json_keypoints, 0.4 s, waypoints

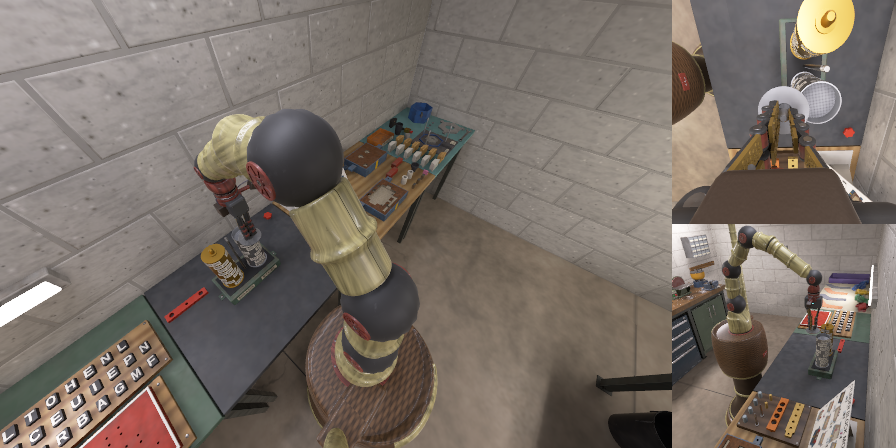R 562 -24 325, -1 0 -100, 100 0 -1, 13. Base. Camera 25 134 961, 40 -48 -79, -77 -64 0
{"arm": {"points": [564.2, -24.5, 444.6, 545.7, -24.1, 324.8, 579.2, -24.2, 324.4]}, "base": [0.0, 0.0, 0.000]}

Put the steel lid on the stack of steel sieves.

{"arm": {"points": [619.7, -24.8, 436.4, 609.0, -24.4, 316.4, 629.2, -24.4, 316.3]}}
